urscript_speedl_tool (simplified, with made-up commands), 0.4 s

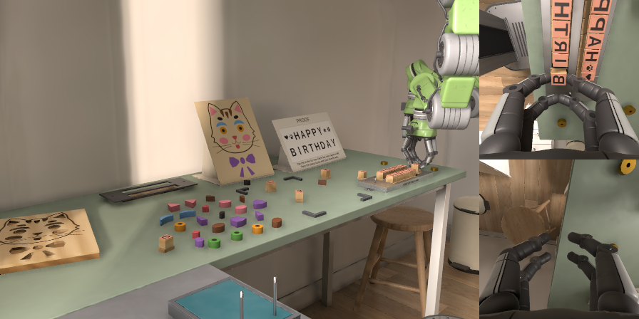R 671 322 1810, 0 100 0, -62 0 -78, 27, tips 19 -22 146, 18 22 147, -18 21 147, -18 -22 147. L 596 360 1536, 0 100 0, -65 0 76, 17, tips 19 15 146, 18 -18 146, -18 -5 142, -18 5 142. Base. Camera 1170, 0 22 98, 100 0 0

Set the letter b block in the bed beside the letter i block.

right: speedl(in_tool([-0.001, 0.003, 0.000, 0.00, 0.00, 0.00]), a=5)
right: rq_move(200)
right: set_thumb([0.000, 0.000, 0.000])
right: set_index([0.000, 0.000, 0.000])
right: set_middle([0.000, 0.000, 0.000])
right: set_ring([0.000, 0.000, 0.000])
left: speedl(in_tool([0.003, -0.001, 0.002, 0.00, 0.00, 0.00]), a=5)
left: rq_move(249)
left: set_thumb([0.000, 0.000, 0.000])
left: set_index([0.000, 0.000, 0.000])
left: set_middle([0.000, 0.000, 0.000])
left: set_ring([0.000, 0.000, 0.000])
set_base([0.000, 0.000, 0.000])
